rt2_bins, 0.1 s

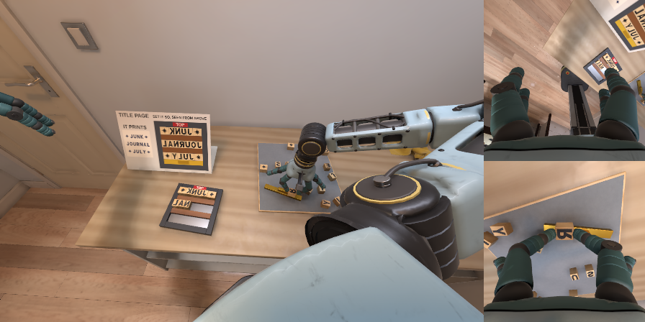R 273 -387 71, 0 0 -100, 80 60 0, 21, tips 19 -18 131, 19 19 131, -19 94 114, -19 -94 114. L 563 169 382, 0 0 -100, 0 -100 0, 112, tips 19 66 131, 19 -66 131, -19 -66 131, -19 66 131. Base. Head -36 50. Camera 115 -47 601, 52 -38 -77, -59 -81 0

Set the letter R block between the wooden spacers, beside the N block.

0 137 145 128 128 128 150 240 128 128 128 128 128 128 128 128 128 128 128 128 128 128 128 128 128 128 0 128 128 128 128 128 128 128 128 128 128 128 128 128 128 128 128 128
